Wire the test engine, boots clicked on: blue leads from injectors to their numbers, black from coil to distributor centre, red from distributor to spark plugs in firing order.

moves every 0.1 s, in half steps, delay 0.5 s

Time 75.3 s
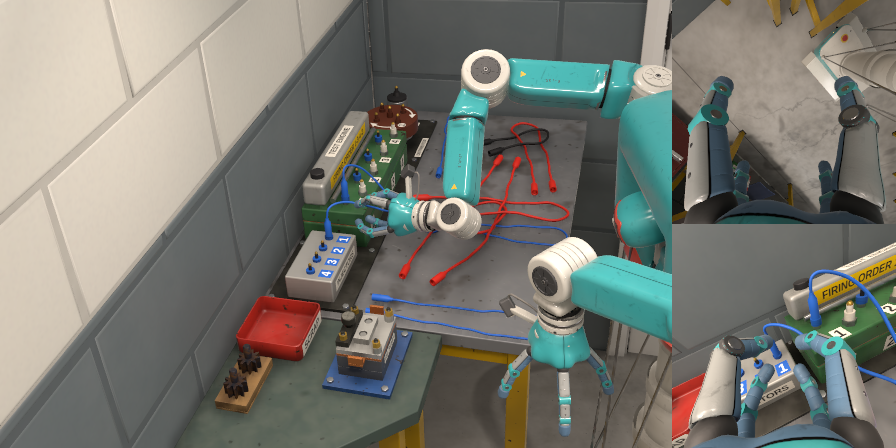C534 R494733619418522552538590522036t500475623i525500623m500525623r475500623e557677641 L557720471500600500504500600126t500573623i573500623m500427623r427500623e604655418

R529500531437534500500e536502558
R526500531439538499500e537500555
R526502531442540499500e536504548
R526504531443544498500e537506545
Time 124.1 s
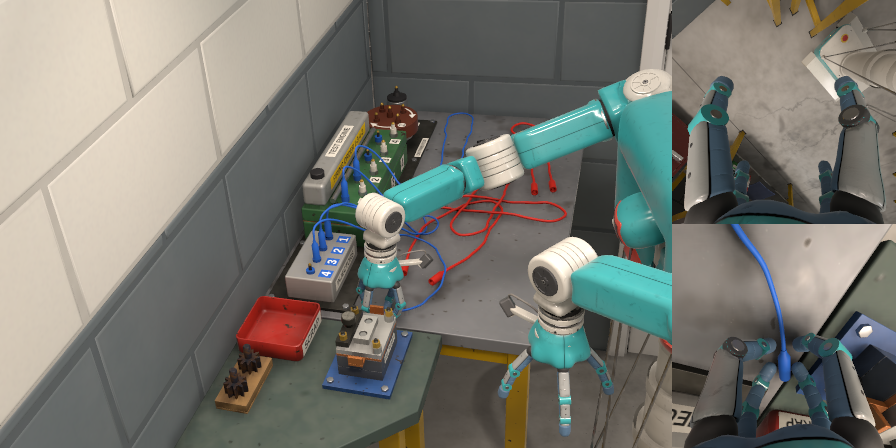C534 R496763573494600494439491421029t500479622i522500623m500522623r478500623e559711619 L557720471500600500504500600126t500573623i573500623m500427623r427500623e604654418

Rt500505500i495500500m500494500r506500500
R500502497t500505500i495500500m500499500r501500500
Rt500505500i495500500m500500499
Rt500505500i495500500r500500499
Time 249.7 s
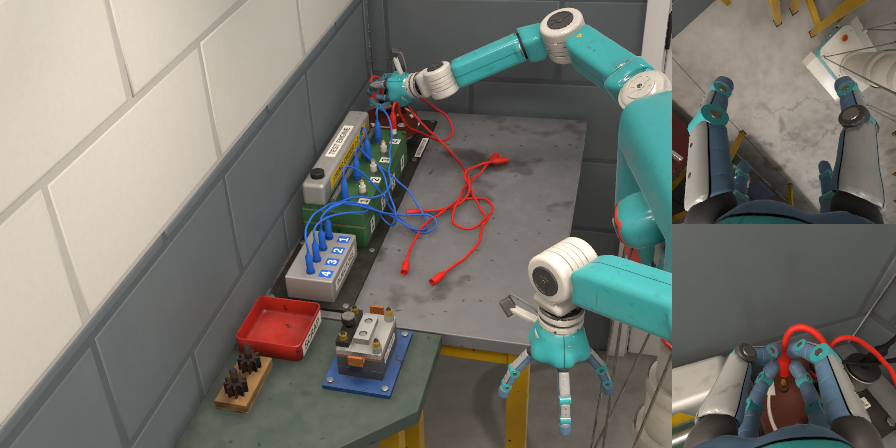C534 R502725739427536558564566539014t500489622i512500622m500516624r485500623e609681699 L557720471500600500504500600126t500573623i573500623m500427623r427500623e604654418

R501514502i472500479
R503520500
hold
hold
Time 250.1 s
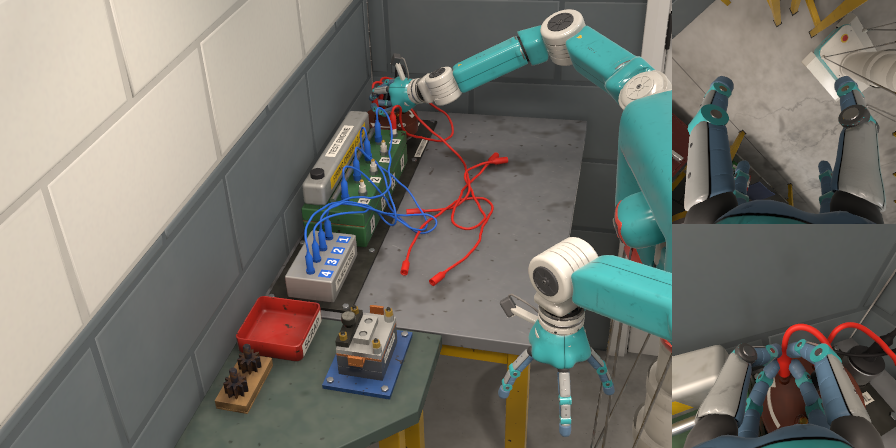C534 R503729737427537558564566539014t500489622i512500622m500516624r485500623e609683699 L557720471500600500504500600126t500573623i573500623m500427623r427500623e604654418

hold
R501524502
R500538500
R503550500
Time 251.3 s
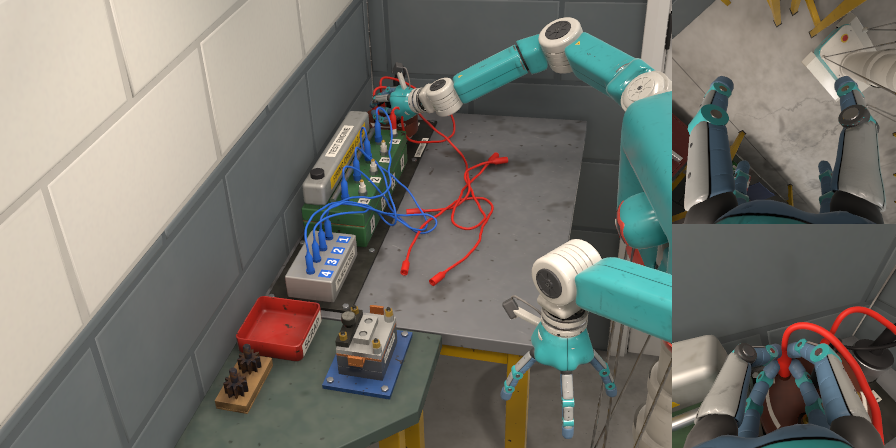C534 R503733737427533559562567540014t500489622i512500622m500516624r485500623e608687699 L558720470500600501504499600126t500573623i573500623m500427623r427500623e604654418

hold
hold
R500488500
hold
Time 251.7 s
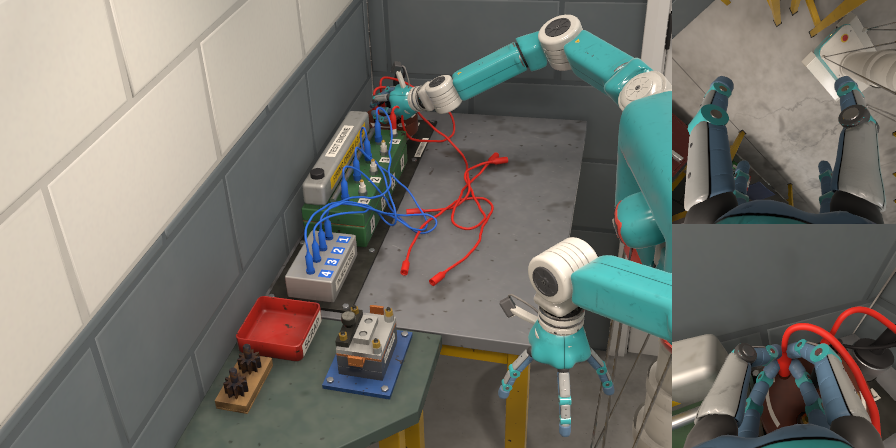C534 R503733737427536558564566539013t500489622i512500622m500516624r485500623e609685699 L557720471500600500504500600126t500573623i573500623m500427623r427500623e604654418

hold
Rt500517489i475500483m500470480r528500480
R500490500t500504496i490500493m500485490r514500491
R500488500t500490500i508500500m500503498r496500498
R502486499t500485501i514500501m500510499r489500499
R510478493t500484502i516500502m500511500r488500500
R522474489t500491502m500510500
R533456480t500497501i509500501m500508500r496500501
R538428471i508500501m500502500
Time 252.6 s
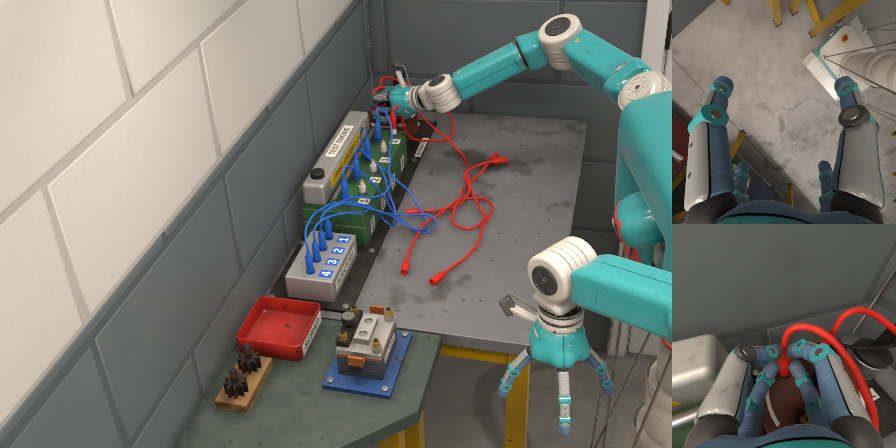C534 R503733737428537558565566539014t500489622i512500622m500516624r485500623e609685699 L557720471500600500504500600126t500573623i573500623m500427623r427500623e604654418

R545402461493502500500m500499500
R547402449481506502500i501500500
R539430443470512503500i498500500m500498500r501500500
R533462435461518505500i497500500
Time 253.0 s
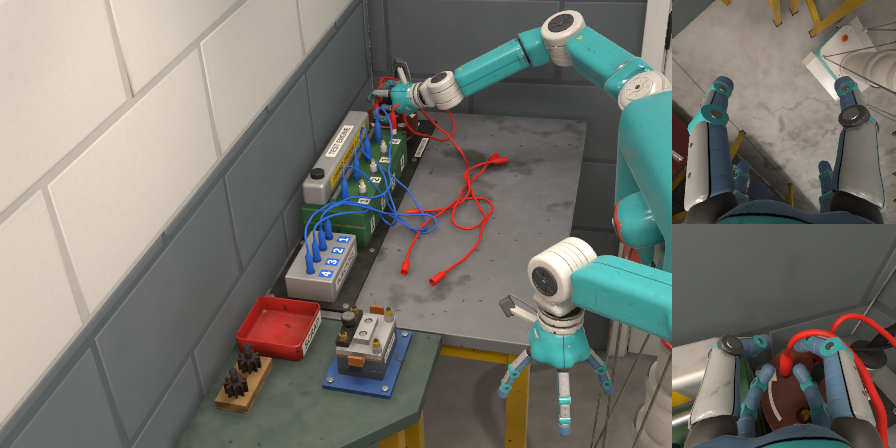C534 R505730736427536558564566539039t500473623i523500622m500526623r474500623e611683700 L557720471500600500504500600126t500573623i573500623m500427623r427500623e604654418

R532484433454524505500i497500500
R530498434451528505500
R526510438451530505500
R522518443452534504500
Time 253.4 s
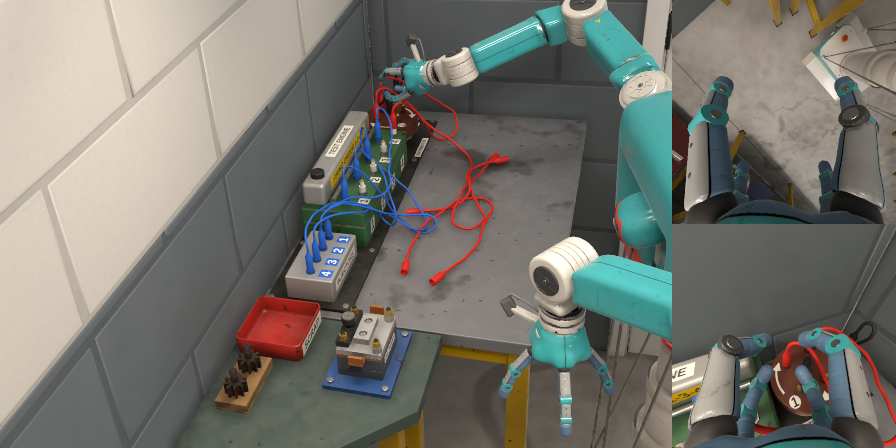C534 R514712728429539558565569533041t500473624i530500623m500528623r473500623e621671700 L557720471500600500504500600126t500573623i573500623m500427623r427500623e604654418

R522520446451536502500
R521522449453540501500
R520522450456542501500
R517524449457544500500
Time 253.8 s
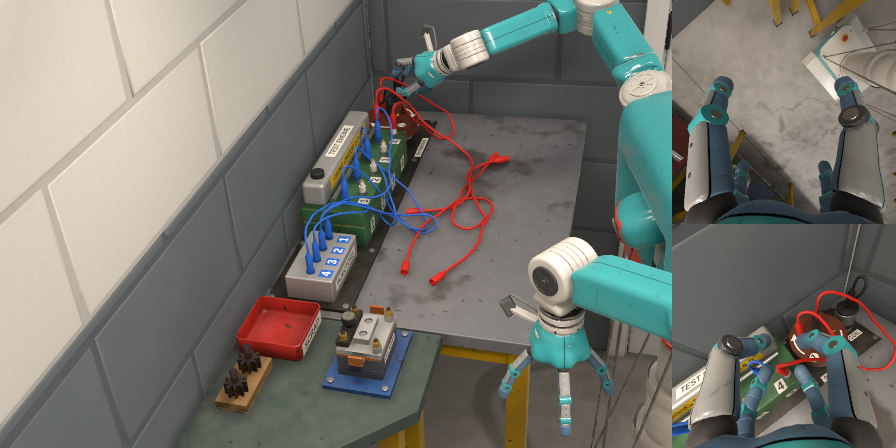C534 R521708714436555554564577498040t500473624i527500623m500526623r474500623e625667700 L557720471500600500504500600126t500573623i573500623m500427623r427500623e604654418

R516526452458548497500
R518528454459550496500
R516530455464550495500
R516530455465552494500e467508493
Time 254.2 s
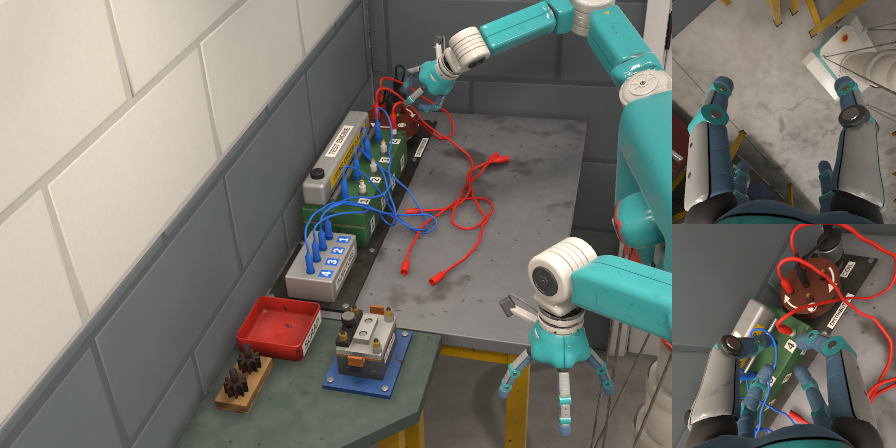C534 R526713701449572547556569454040t500473624i526500623m500526623r474500623e622668700 L557720471500600500504500600126t500573623i573500623m500427623r427500623e604654418

R513530455468554491500
R513532455473554491500
R512534456474556489500
R512536456476556488500
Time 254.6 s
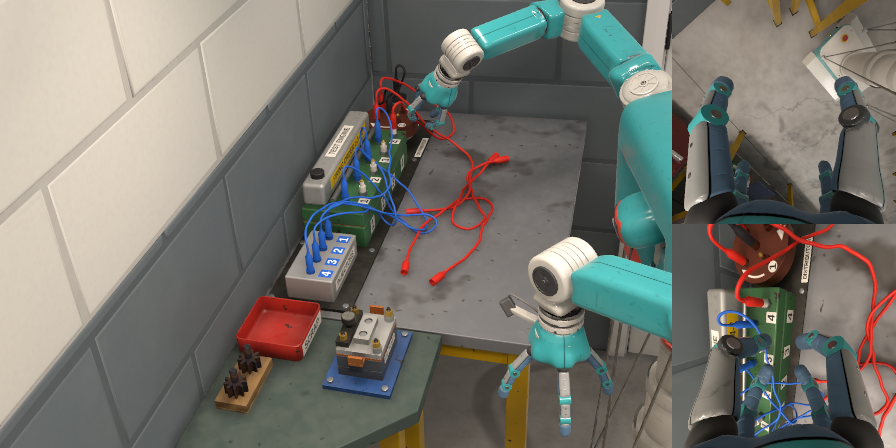C534 R530719690464586536534548419040t500473624i526500623m500526623r474500623e615670699 L557720471500600500504500600126t500573623i573500623m500427623r427500623e604654418

R512538456479554486500
R510544457482554483500
R507550457485554484500
R503556458488550484500
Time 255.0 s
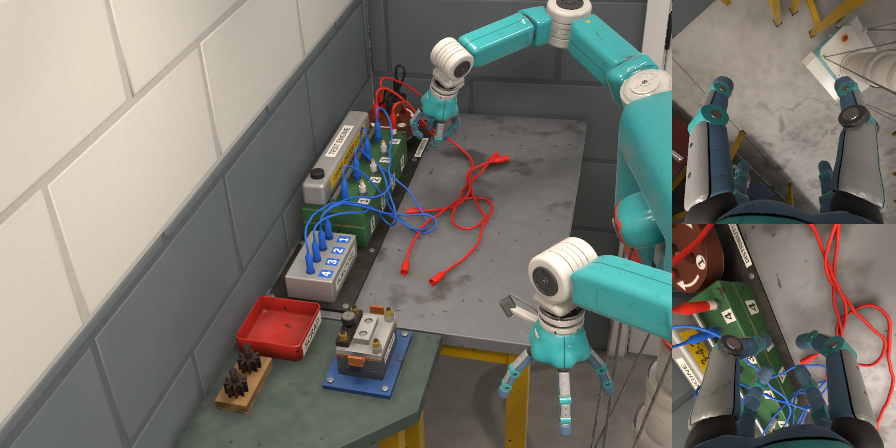C534 R533727680482595525500525403040t500473624i526500623m500526623r474500623e608673697 L557720471500600500504500600126t500573623i573500623m500427623r427500623e604654418

R496558465491542484500
R493558475495534486500
R492546486496524491500e474524485
R492530493498514494500e480510487
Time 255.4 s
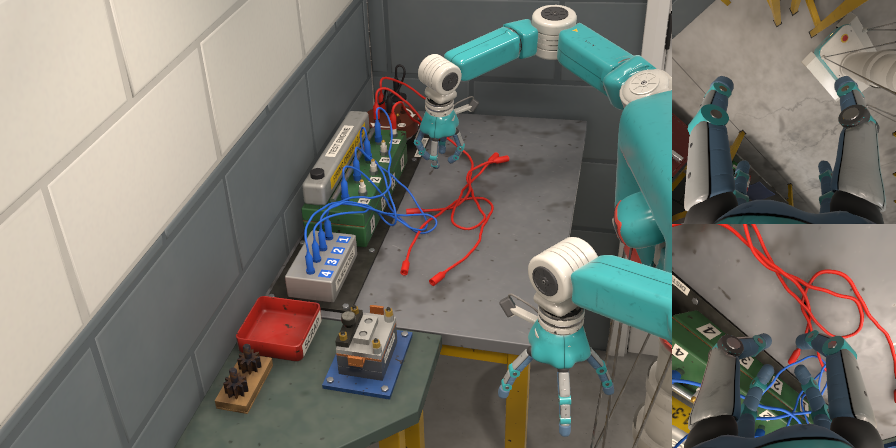C534 R536736670501599513462512408040t500473624i526500623m500526623r474500623e600678695 L557720471500600500504500600126t500573623i573500623m500427623r427500623e604654418

R496512498e490506493
hold
hold
R500496500
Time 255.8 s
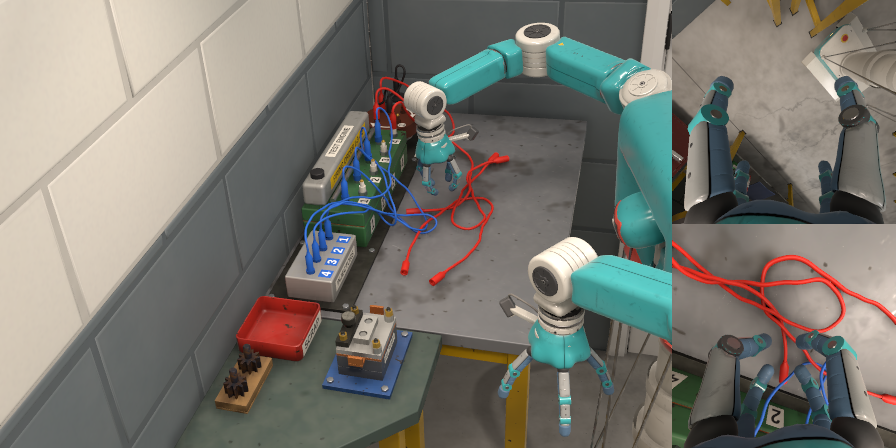C534 R535749662515599503435512425040t500473624i526500623m500526623r474500623e592686691 L557720471500600500504500600126t500573623i573500623m500427623r427500623e604654418

R500498500
R496510501498500494500
R492522503498500487500
R491528502499500486500
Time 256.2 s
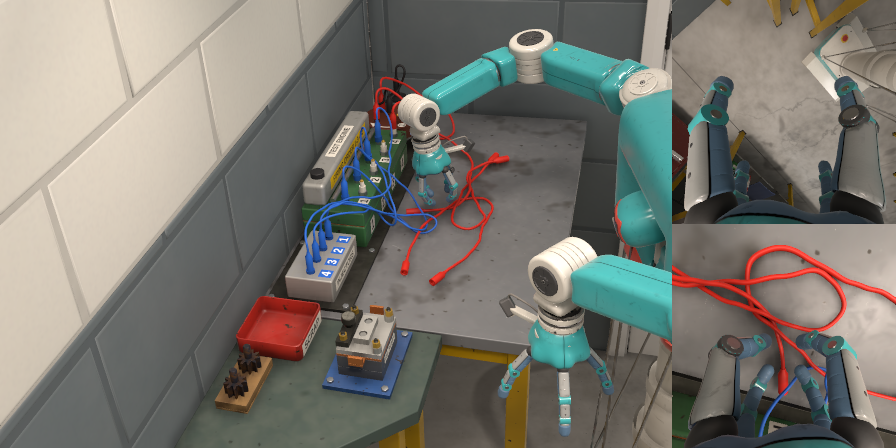C534 R534754661518598501431513429040t500473624i526500623m500526623r474500623e590688690 L557720471500600500504500600126t500573623i573500623m500427623r427500623e604654418

R493528500500500487500
R490518500501500492500
R486508501
R480502500501500504500
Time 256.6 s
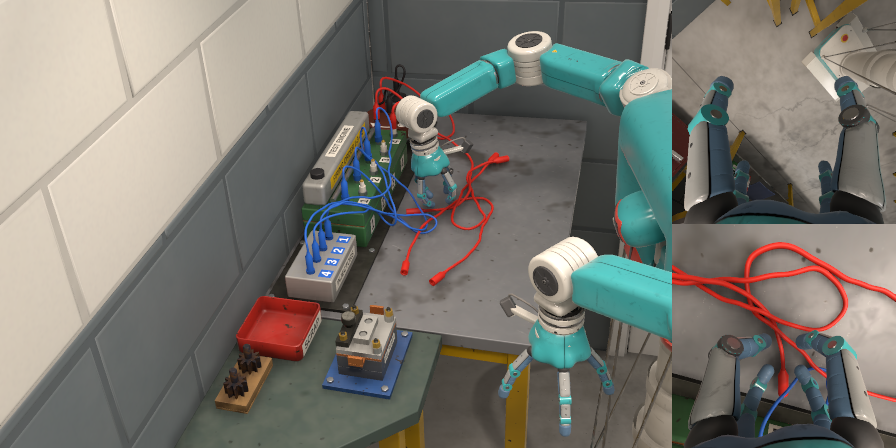C534 R533756662521598500432515429040t500473624i526500623m500526623r474500623e589689689 L557720471500600500504500600126t500573623i573500623m500427623r427500623e604654418

R477500500500500510500
R478498497500500523500
R480500500499500536500
R486500501498500544500
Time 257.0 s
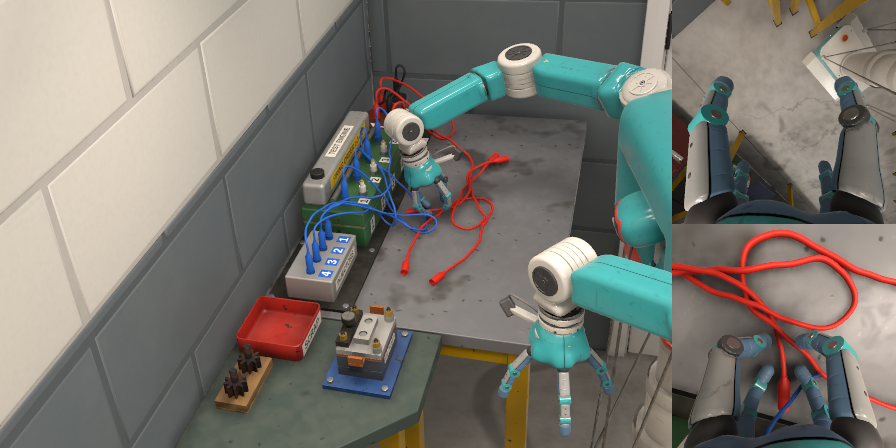C534 R531761662529596500433520429040t500473624i526500623m500526623r474500623e583693685 L557720471500600500504500600126t500573623i573500623m500427623r427500623e604654418

R488500501499500546500
R493500500500500533500
R497502500500500520500
R499500498500500510500
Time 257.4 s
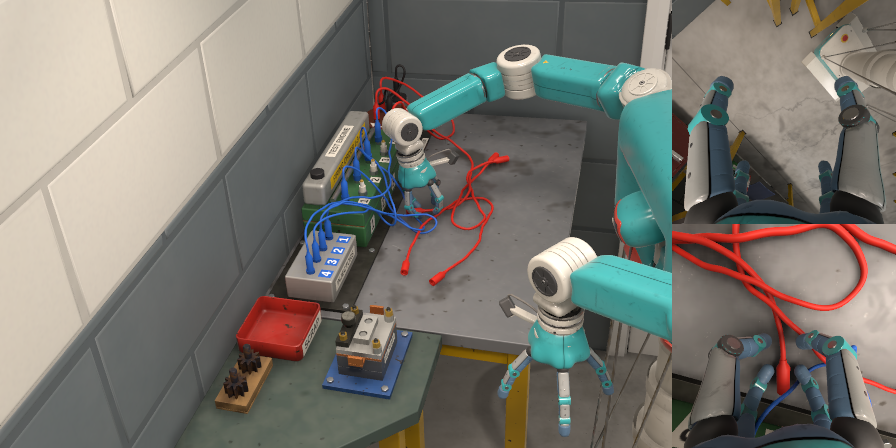C534 R526762662517598500431512429040t500473624i526500623m500526623r474500623e583694684 L557720471500600500504500600126t500573623i573500623m500427623r427500623e604654418

Rt500501499
hold
Rt500501500
Rt500503500i496500500m500497500r504500500
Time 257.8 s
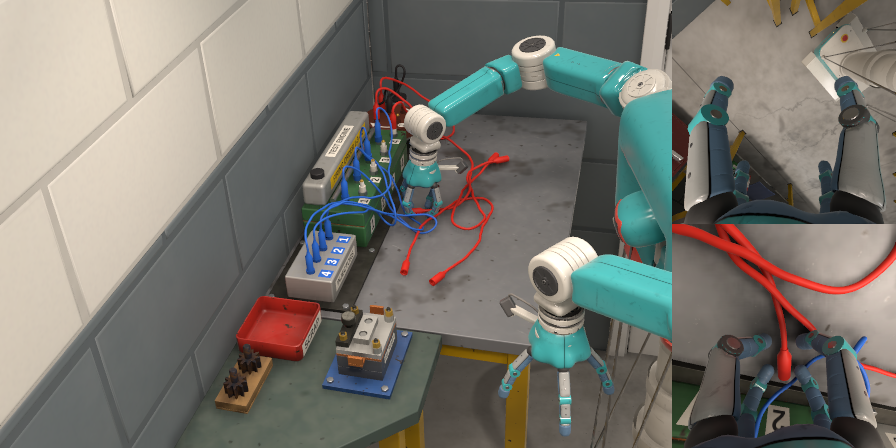C534 R523762662490599500431493428040t500473623i526500623m500526623r474500623e592692691 L557720471500600500504500600126t500573623i573500623m500427623r427500623e604654418

R501500502t500504500m500496500r505500500
R500502500500502500500t500504500i496500500
R500502500t500504500i496500500m500496500r505500500
Rt500504500i496500500m500496500r505500500
Rt500504500i496500500r505500500
Rt500504501i496500501m500496501r505500500
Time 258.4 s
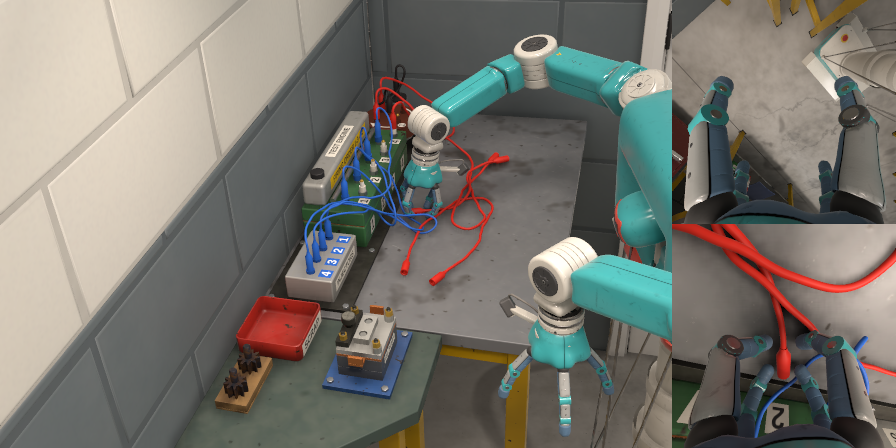C534 R523762662487599500431491428037t500475623i525500623m500526623r475500623e593692692 L557720471500600500504500600126t500573623i573500623m500427623r427500623e604654418

Rt500503501i496500501m500498501r501500500
Rt500504500i496500500m500501500
Rt500505500i495500500
Rt500505500i495500500
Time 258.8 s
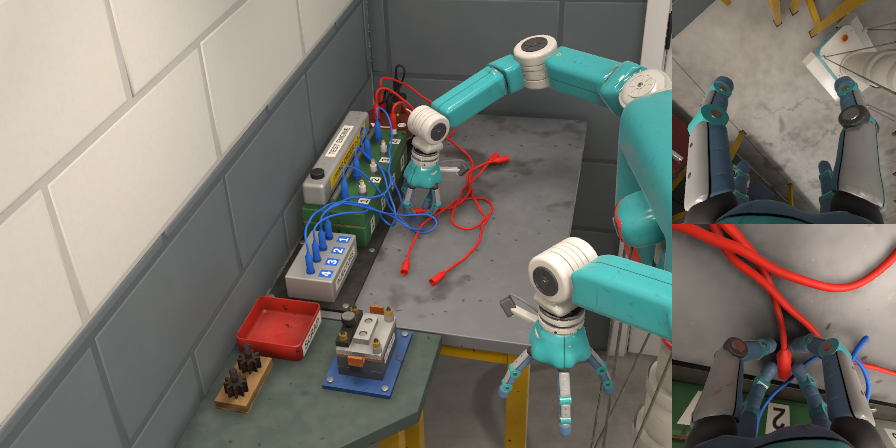C534 R522763662487599500430491429027t500480623i520500623m500521623r480500623e593692692 L557720471500600500504500600126t500573623i573500623m500427623r427500623e604654418

Rt500503499i495500498m500493498r507500498
Rt500511493i483500490m500480491r520500490
Rt500519487i472500480m500470482r530500481
Rt500521486i470500478m500468479r532500478
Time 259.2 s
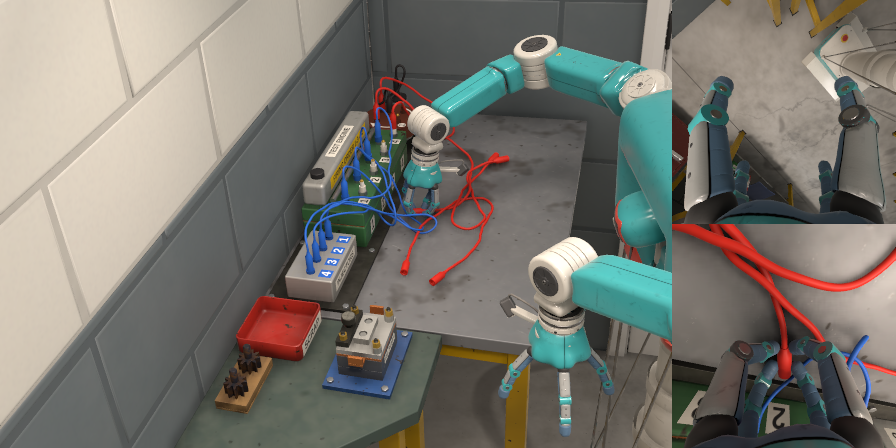C534 R522763662487599500430491429021t500485623i516500623m500520624r482500624e593692692 L557720471500600500504500600126t500573623i573500623m500427623r427500623e604654418

hold
Rm500470480r530500479
R503498500
R511490502
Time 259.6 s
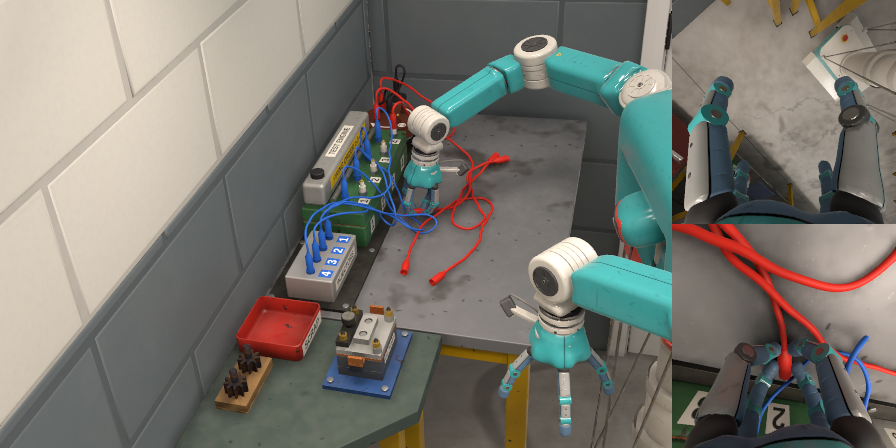C534 R522763662487599500430491429017t500487623i513500623m500518623r484500623e593692692 L557720471500600500504500600126t500573623i573500623m500427623r427500623e604654418

R521478501t500517489i474500482m500473483r527500482
R537456502501496502500t500514492i479500487m500478488r522500487
R548440501504490505500
R543432507513476510500
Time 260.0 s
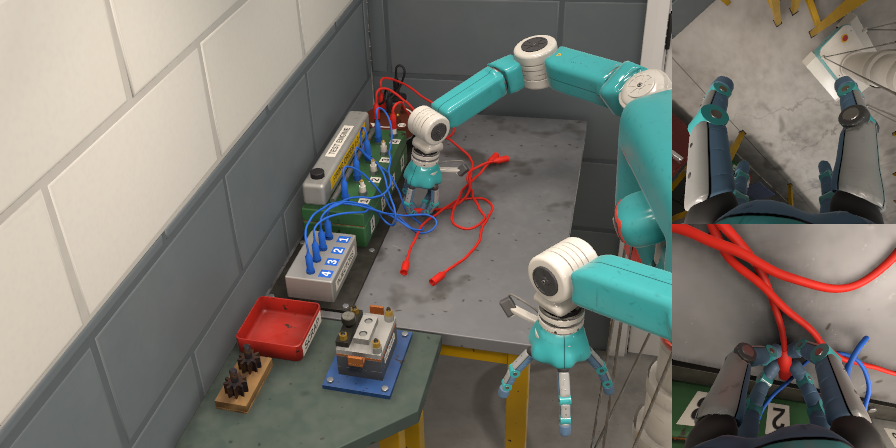C534 R522763662487599500430491429014t500489622i512500622m500517622r485500622e593692692 L557720471500600500504500600126t500573623i573500623m500427623r427500623e604654418

R528432514524460515500
R512440519529450515500
R500446520534446515500t500515491i477500485m500476486r524500485
R491450522538446514500t500517490i475500483m500473484r527500483
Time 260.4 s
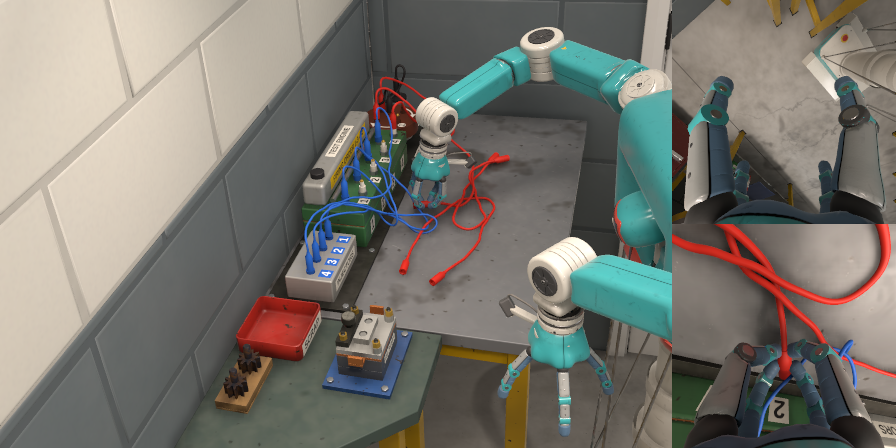C534 R528757662486599501432491427015t500489622i512500622m500517622r485500623e597689694 L557720471500600500504500600126t500573623i573500623m500427623r427500623e604654418

R487454520540446513500t500519488i472500480m500471481r529500480
R486460521544448512500t500520487i471500479m500470480r530500479
R484464522546450511500
R483464521548450506500
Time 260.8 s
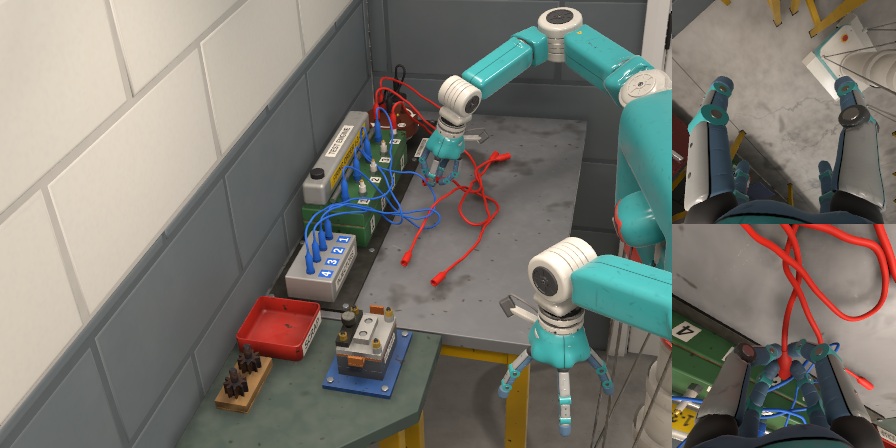C534 R533743665473596512458500409015t500489622i512500622m500517623r485500623e606680698 L557720471500600500504500600126t500573623i573500623m500427623r427500623e604654418

R482466519551452504500
R480468520555454503500t500514491i478500486m500477487r523500486e502490499
R479470521557456502500t500514492i479500487r522500487
R479470521557460499500t500516490i476500484m500475485r525500484
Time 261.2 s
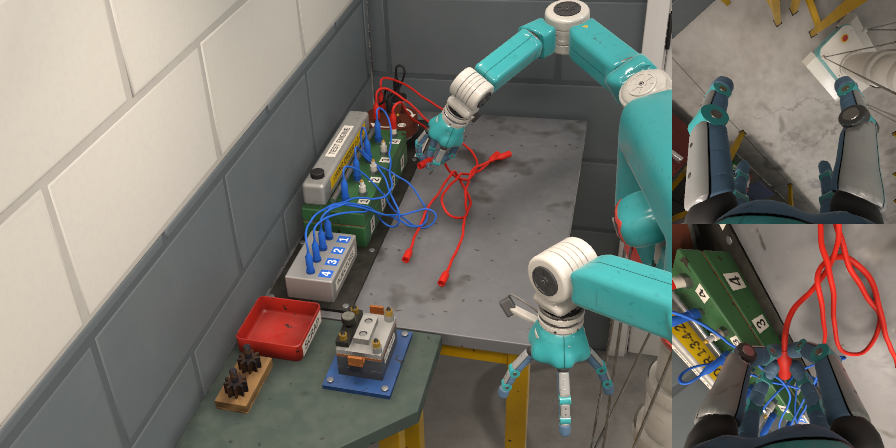C534 R529734670457586527495528404014t500489622i512500622m500517622r485500623e609676698 L557720471500600500504500600126t500573623i573500623m500427623r427500623e604654418

R479470521559464498500t500518488i473500481m500472482r528500481
R476472521560466497500t500520487i471500479m500470480r530500479
R474472522561468494500
R472472526562472493500
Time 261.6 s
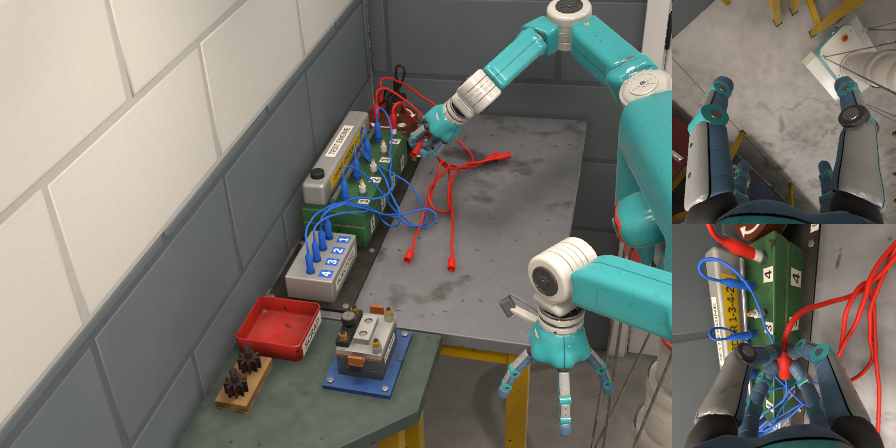C534 R525727675442571541525563426015t500489622i512500622m500517623r485500623e610674698 L557720471500600500504500600126t500573623i573500623m500427623r427500623e604654418

R471474527565476493500
R465478529564480492500
R461484532561484491500
R463502531556486490500
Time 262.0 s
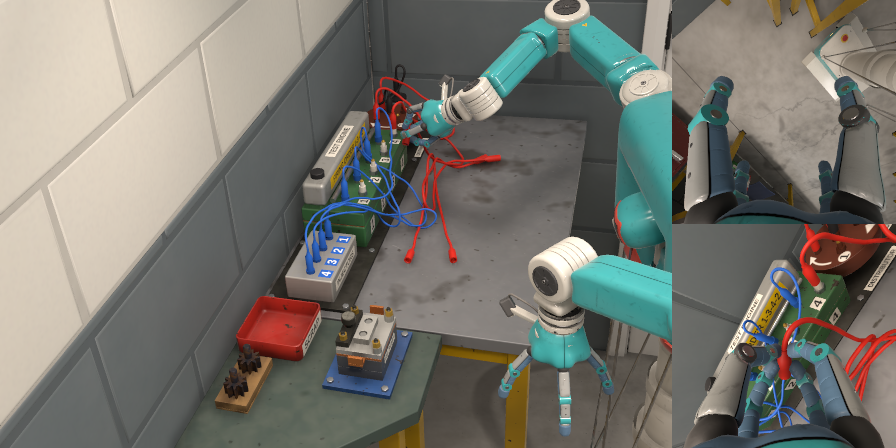C534 R519721680431551551542586470014t500489622i512500622m500517622r485500623e610674698 L557720471500600500504500600126t500573623i573500623m500427623r427500623e604654418

R469520526547490492500
R482526516532494496500
R495524506519498498500
R501512502t500514491i478500486m500477487r523500486
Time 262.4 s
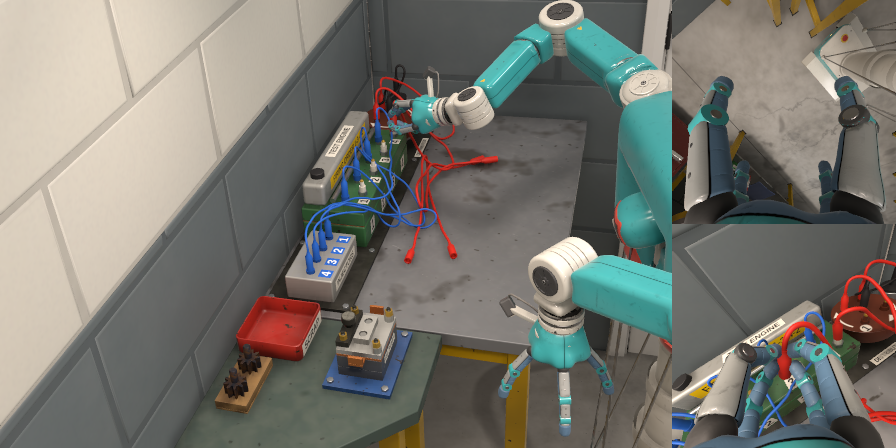C534 R511715687424530558548585519014t500489622i512500622m500517622r485500623e607676698 L557720471500600500504500600126t500573623i573500623m500427623r427500623e604654418

R502502499503500500500t500514492i479500487r523500487
R502498499
hold
hold
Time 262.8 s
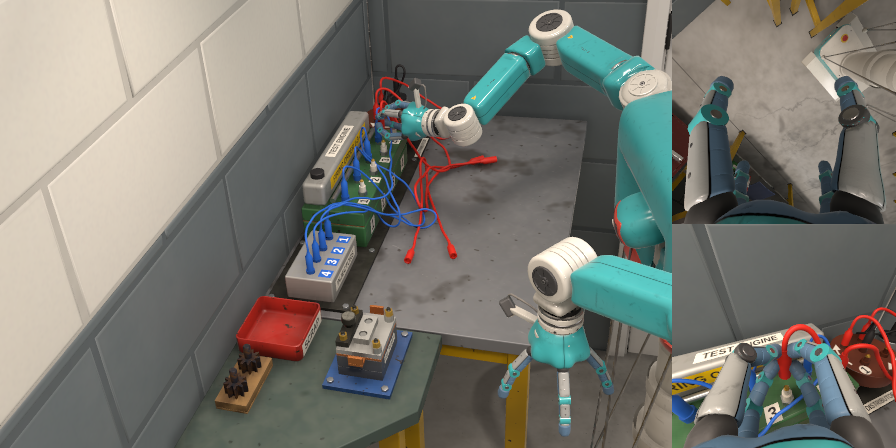C534 R506719691422515561550573547014t500489622i512500622m500517622r485500623e602681696 L557720471500600500504500600126t500573623i573500623m500427623r427500623e604654418

hold
R504504499496500495500
R506512498494500492500
R503514498495500494500
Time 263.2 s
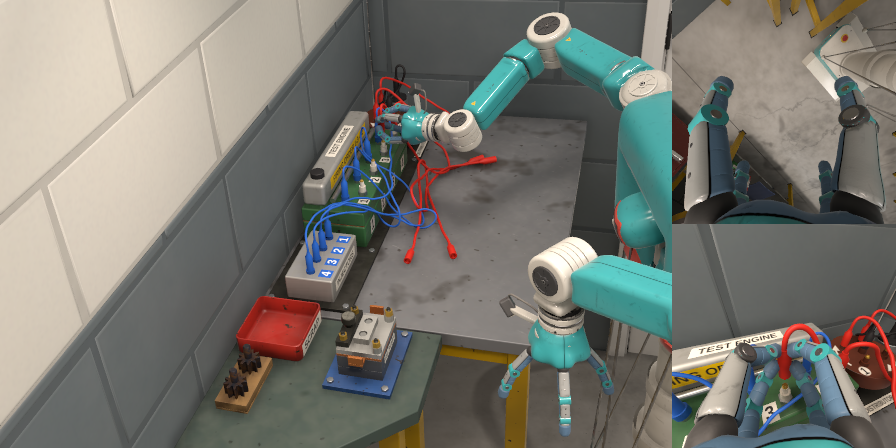C534 R506721691422514561551571549015t500489622i512500622m500517623r485500623e601682696 L557720471500600500504500600126t500573623i573500623m500427623r427500623e604654418

R502516499e492502496
R502516499
R502514499
R503516500
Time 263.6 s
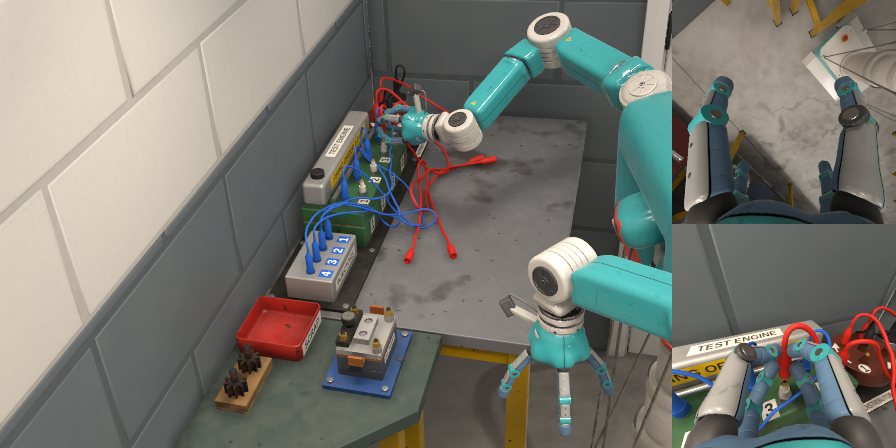C534 R506722691422517561552571547015t500489622i512500622m500517623r485500623e602682696 L557720471500600500504500600126t500573623i573500623m500427623r427500623e604654418

R503516500
R503514500t500516490i476500484m500475485r526500484
Rt500518488i473500481m500472482r528500481
Rt500520486i471500478m500470479r531500478
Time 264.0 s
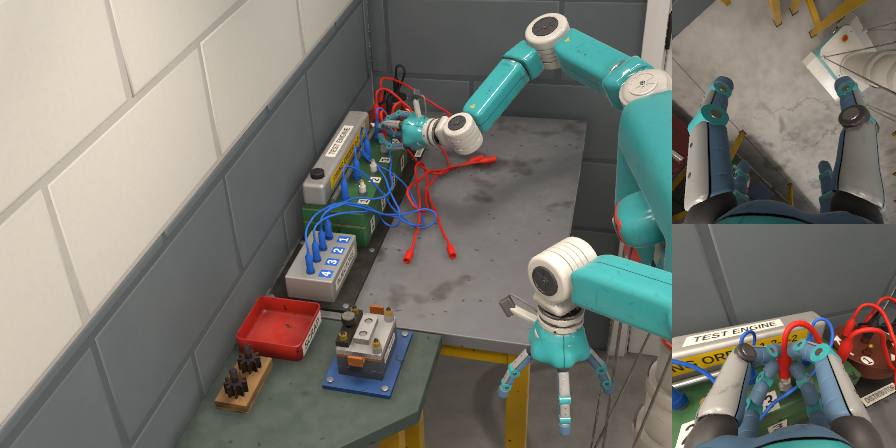C534 R506726691423519560553571546015t500489622i512500622m500517623r485500623e601683696 L557720471500600500504500600126t500573623i573500623m500427623r427500623e604654418

R500508500
hold
R503510500i471500479
R501520502498500497500
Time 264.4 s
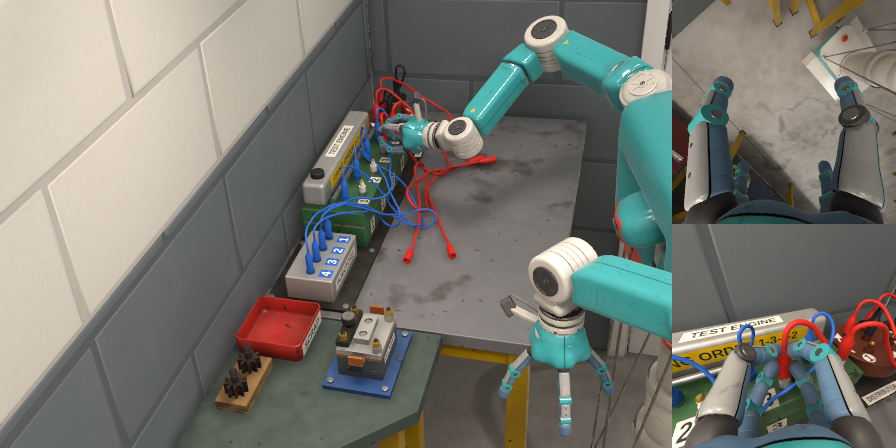C534 R506727691422518560553571547014t500488622i512500622m500516623r485500623e600684696 L557720471500600500504499600126t500573623i573500623m500427623r427500623e604654418

R501532502496500495500
R500540500
R500544500495498494500
R501544502
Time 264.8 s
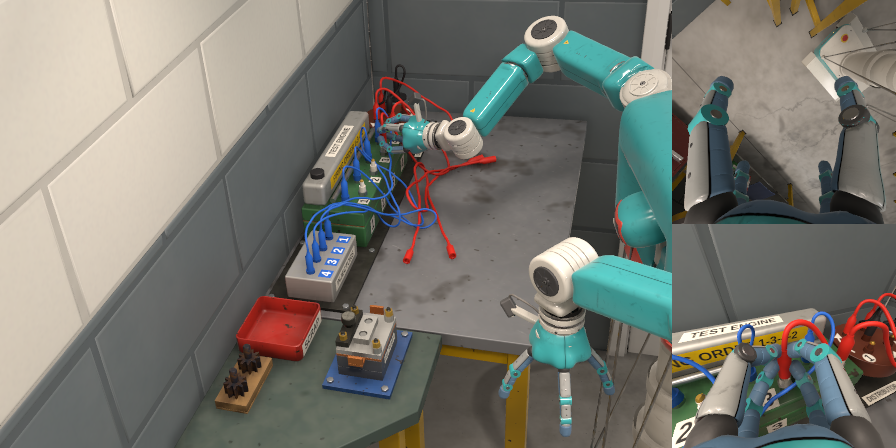C534 R506727691422518561553571547014t500489622i512500622m500516623r485500623e600684696 L557720471500600501504499600126t500573623i573500623m500427623r427500623e604654418

R501540502
R500520500496500491500
R500500500
R501494502
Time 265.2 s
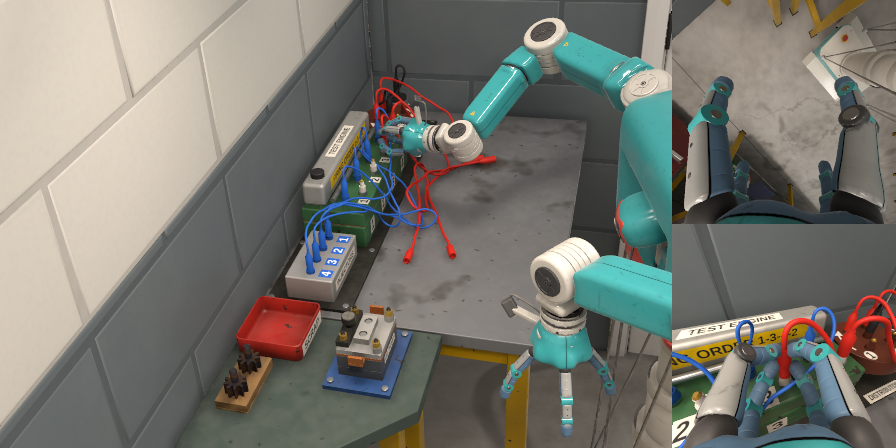C534 R506729691423517561553571546014t500488622i512500622m500516622r485500623e599685695 L558720470500600501504499600126t500573623i573500623m500427623r427500623e604654418

R501490502
hold
Rt500518489i474500482m500473482r528500481
Rt500520487i472500479m500470479r530500478
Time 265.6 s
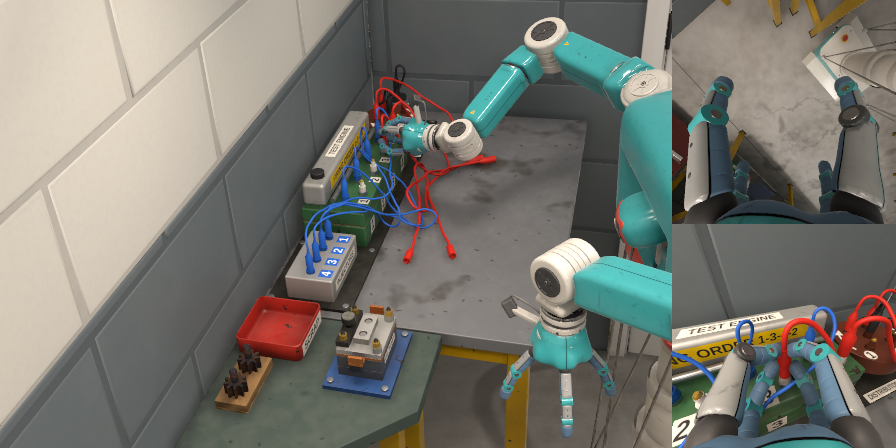C534 R506729691423520560554571546014t500488622i512500622m500516623r485500623e600685695 L557720471500600501504499600126t500573623i573500623m500427623r427500623e604654418

hold
Rt500519488i472500480m500471480r530500479
Rt500512492i481500487m500478487r522500486
Rt500497498i499500497m500495496r504500496
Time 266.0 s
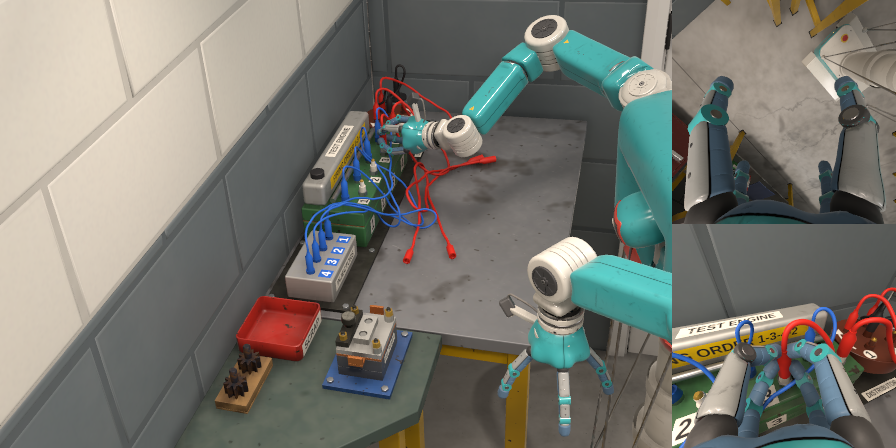C534 R506728691423522560555570545014t500489622i512500622m500516623r485500623e601684696 L557720471500600500504500600126t500573623i573500623m500427623r427500623e604654418

Rt500486501i513500501m500508500r491500500
R503490498t500485501i515500501m500510500r489500500
R513488490t500486502i516500502m500511501r489500500
R524488482497500500500t500495501i508500501m500506501r494500501
R538480474490502503500i502500501m500502501
R550474470479506509500t500501500i499500500r501500500
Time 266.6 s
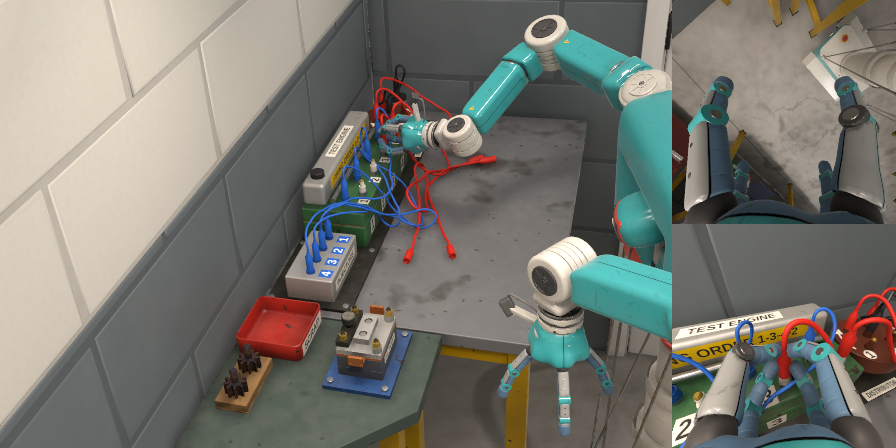C534 R506728691423522560555570545017t500487621i513500621m500517622r483500623e601684696 L557720471500600500504500600126t500573623i573500623m500427623r427500623e604654418

R553478480462512516500t500501500m500499500r501500500
R548486496444518522500
R540492507437522526500
R537496509437526526500
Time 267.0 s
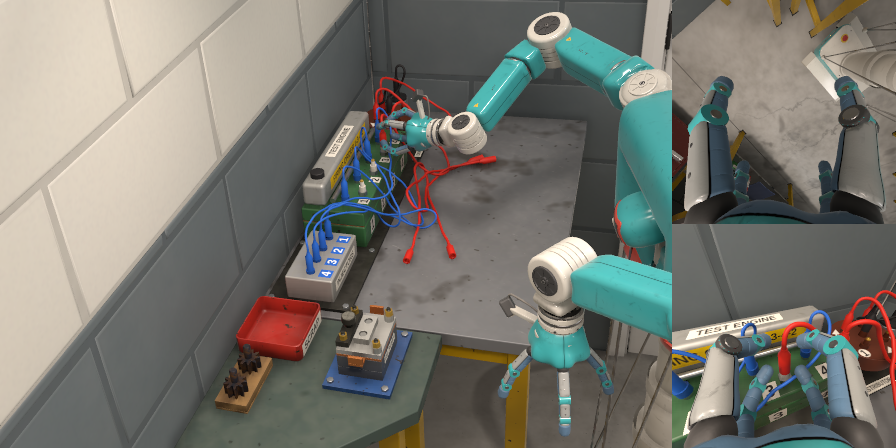C534 R509725689423522560555571544041t500473623i527500623m500527623r473500623e602682696 L557720471500600500504500600126t500573623i573500623m500427623r427500623e604654418

R534496512437528526500
R529496515437532526500
R526498515437534526500
R525500513438536524500
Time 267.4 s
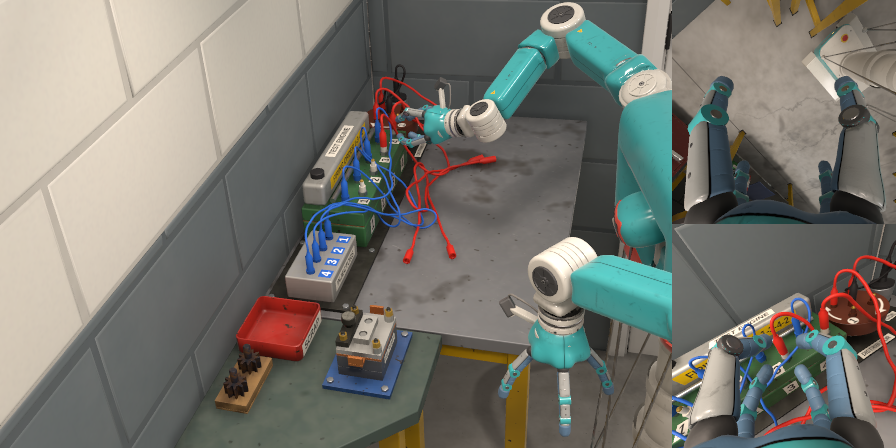C534 R520722686425532559547588512040t500474623i526500623m500527623r473500623e609678699 L557720471500600500504500600126t500573623i573500623m500427623r427500623e604654418

R524498515440540523500
R524498515440542523500
R522498513441544522500
R522500516443546521500
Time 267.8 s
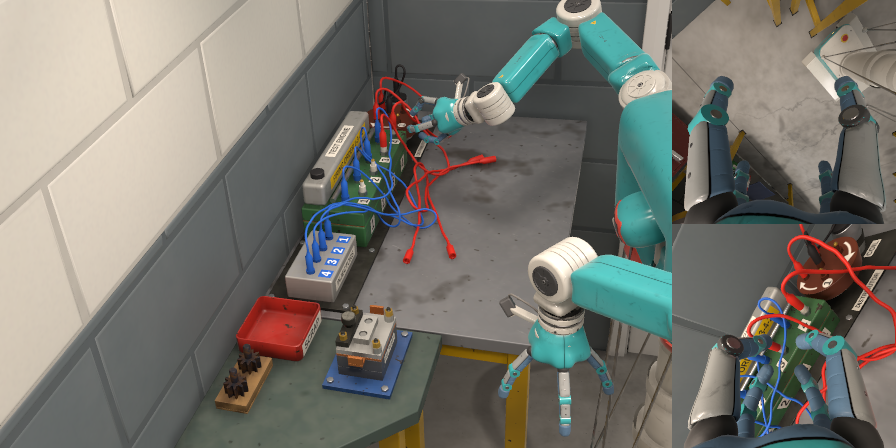C534 R527722688431545556526588461039t500474623i526500623m500527623r474500623e617674700 L557720471500600500504500600126t500573623i573500623m500427623r427500623e604654418

R521500517445548520500
R521500514447550520500
R520500513449554519500
R520500513449556516500
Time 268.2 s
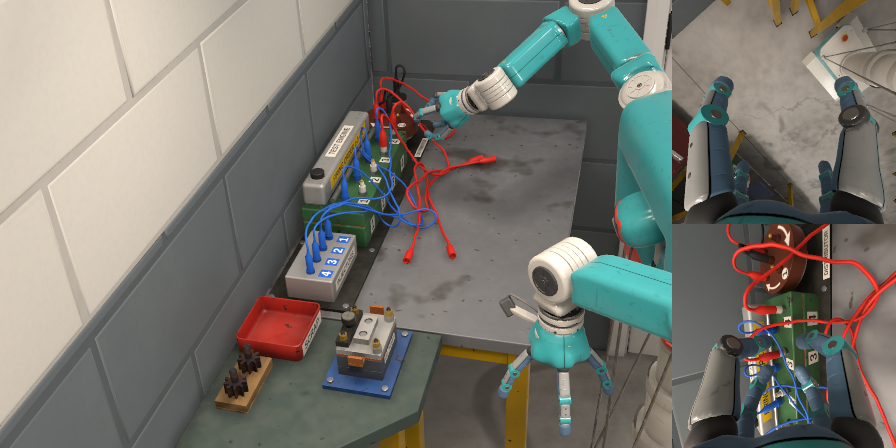C534 R532723691438558552494562422039t500474623i526500623m500527623r474500623e623670700 L557720471500600500504500600126t500573623i573500623m500427623r427500623e604654418

R519500515452556516500
R519500515454558515500
R519502515455560514500
R519502515457562513500
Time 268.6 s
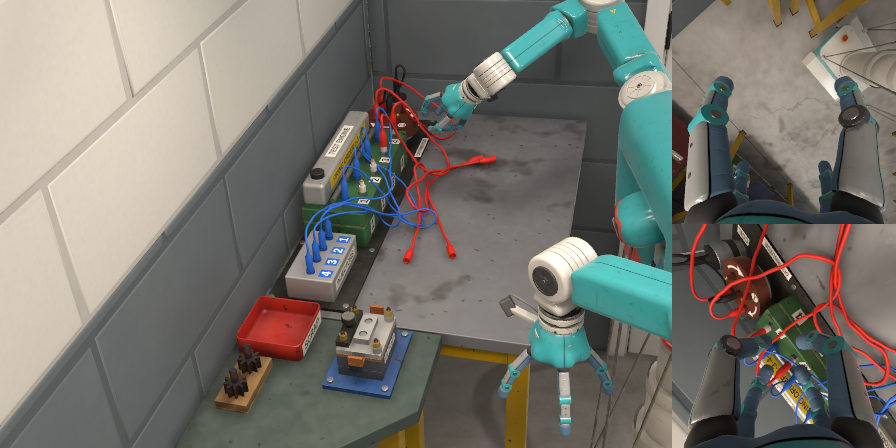C534 R537723694446570547456523413039t500474623i526500623m500527623r474500623e628666700 L557720471500600500504500600126t500573623i573500623m500427623r427500623e604654418

R519502515458564511500
R518502517462566509500
R518504517465566507500
R518506514468566507500
